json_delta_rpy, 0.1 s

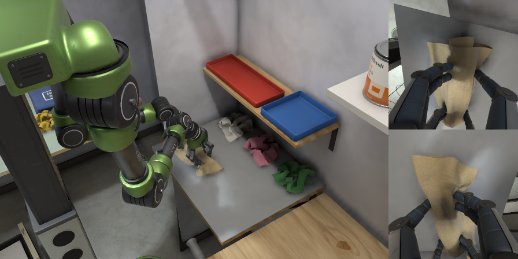R 449 76 926, 0 0 -100, -100 -6 0, 40, tips 0 -48 146, 12 9 146, -12 9 145. L 439 201 926, 0 0 -100, 99 10 0, 39, tips 0 48 146, 12 -8 146, -12 -9 146. Base. Camera -50 -884 1997, 35 68 -64, 86 -50 -7

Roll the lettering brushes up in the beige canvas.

{"right": {"position": {"x": 0.0, "y": -0.3, "z": 1.2}, "grip": 0.19, "thumb": {"thumb_x": 0.0, "thumb_y": 1.7, "thumb_z": 0.0}, "index": {"index_x": 0.0, "index_y": -1.2, "index_z": -0.4}, "middle": {"middle_x": 0.0, "middle_y": -1.4, "middle_z": 0.0}}, "left": {"position": {"x": 0.1, "y": -0.2, "z": 1.5}, "grip": 0.18, "thumb": {"thumb_x": 0.0, "thumb_y": -1.1, "thumb_z": 0.0}, "index": {"index_x": 0.0, "index_y": 1.2, "index_z": -0.3}, "middle": {"middle_x": 0.0, "middle_y": 1.1, "middle_z": -0.4}}}
